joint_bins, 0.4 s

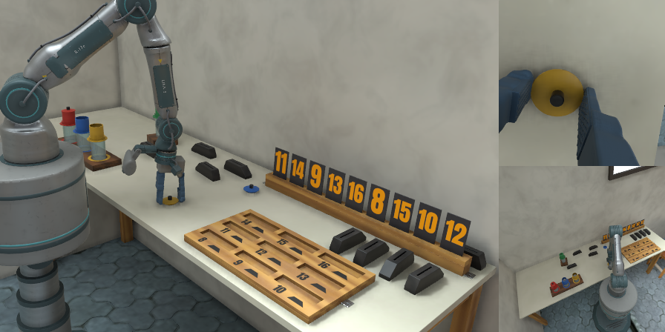R joints 18 45 128 -1 14 -91, 386 -117 14, -12 3 -99, -96 26 12, 55. Torso joints 246. Base. Camera -272 -1480 740, 55 75 -37, 81 -58 3

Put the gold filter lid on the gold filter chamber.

128 125 130 128 129 128 146 128 128 128 128
